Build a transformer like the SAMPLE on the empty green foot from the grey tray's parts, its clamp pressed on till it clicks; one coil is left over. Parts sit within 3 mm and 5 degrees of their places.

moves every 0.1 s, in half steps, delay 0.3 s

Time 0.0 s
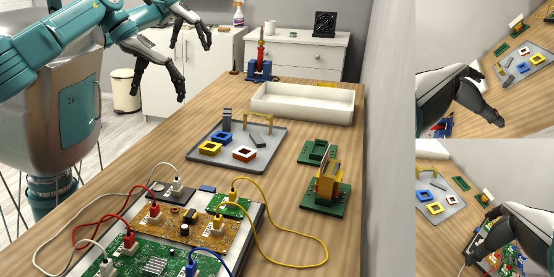C525 R472570461500600500597500474096t515488623i521606624m504606625e414541405 L487564563500600500403500526096t515512623i521394624m504394625e460543637

hold
B502497498
B507490493
B514480487
B521470480
B527461474
B531455470
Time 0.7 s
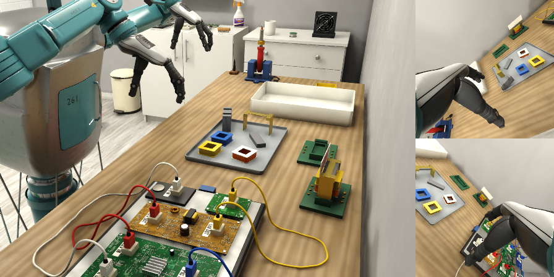C525 R471570458500600500596500473096t515488623i521606624m504606625e414541402 L488564560500600500404500527096t515512623i521394624m504394625e462543634

B533451468
B534448467
B534448466
B533451467
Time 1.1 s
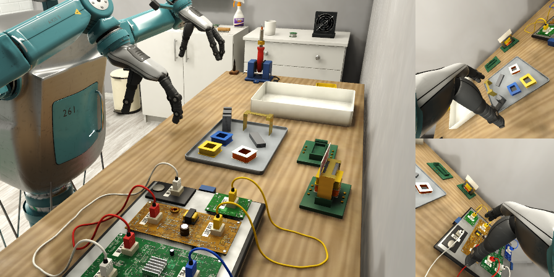C525 R472570426500600500594500465096t515488623i521606624m504606625e410541380 L497564527500600500406500535096t515512623i521394624m504394625e476543608

B531455470
B527461474
B522468479
B515477485
